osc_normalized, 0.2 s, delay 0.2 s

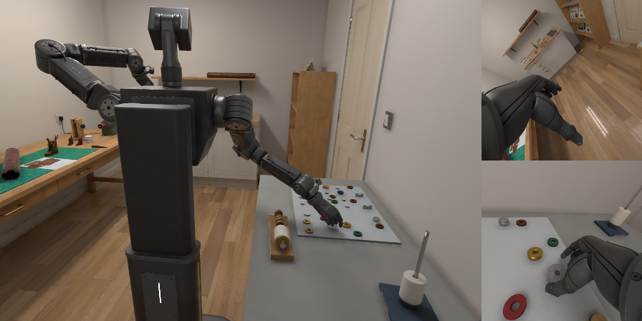R 199 -589 44, 31 -31 -90, -70 -72 0, 37, tips 13 5 105, 13 73 106, 5 36 62, -8 34 55, -18 33 50. L 443 266 485, 0 0 -100, -100 0 0, 81, tips 13 10 103, 18 -89 104, 3 -89 105, -11 -90 102, -24 -88 86. Base. Camera -825 -333 626, 94 12 -31, 13 -99 2

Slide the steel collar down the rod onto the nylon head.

[0.000, -0.001, -0.006, 0.000, 0.000, 0.000, 0.30, 0.002, 0.020, 0.000, 0.000, -0.036, 0.000, 0.000, 0.000, 0.000, 0.000, 0.000, 0.000, 0.000, 0.000, 0.000, 0.000, 0.000, 0.000, 0.000, 0.000, 0.000, -1.00, 0.000, 0.000, 0.000, 0.000, 0.000, 0.000, 0.000, 0.000, 0.000, 0.000, 0.000, 0.000, 0.000, 0.000, 0.000, 0.000, 0.000, 0.000]
